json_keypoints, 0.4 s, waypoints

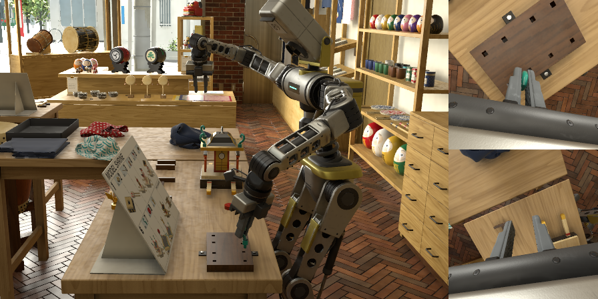R 377 -416 328, -9 -24 -97, -94 34 0, 30. L 435 552 85, 19 -29 -94, -84 -54 -1, 8. Base. Camera 769 1826 640, -21 -95 -24, -98 21 2
{"right": {"points": [388.3, -386.9, 443.5, 400.8, -424.9, 327.7, 353.8, -407.7, 327.7]}, "left": {"points": [412.0, 586.4, 197.6, 423.0, 544.3, 84.9, 446.6, 559.4, 85.1]}, "base": [0.0, 0.0, 0.000]}

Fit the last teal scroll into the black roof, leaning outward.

{"right": {"points": [387.9, -387.1, 443.6, 400.4, -425.1, 327.7, 353.5, -407.9, 327.8]}, "left": {"points": [390.6, 456.7, 255.9, 394.7, 414.2, 143.3, 413.6, 420.8, 143.3]}, "base": [-0.1, 0.0, 0.000]}
